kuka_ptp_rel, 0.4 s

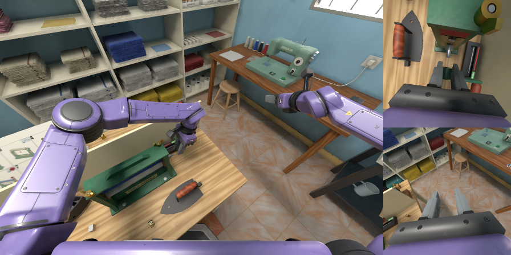R joints 135 79 47 115 51 48 30, 604 -349 324, 82 9 -57, 11 -99 0, 38. L joints 101 10 64 83 72 110 153, 464 59 140, -20 32 -93, 85 52 0, 23. Torso joints 833. Base. Head 0 50. Camera 127 -1 704, 64 0 -77, 0 -100 0

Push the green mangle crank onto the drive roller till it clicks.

R: PTP_REL {A1 -0.06, A2 0.03, A3 -0.03, A4 -0.16, A5 0.18, A6 -0.17, A7 -0.13}
L: PTP_REL {A1 -0.44, A2 1.53, A3 -0.16, A4 1.99, A5 -0.41, A6 -0.96, A7 1.52}
L: GRIP(0.1)
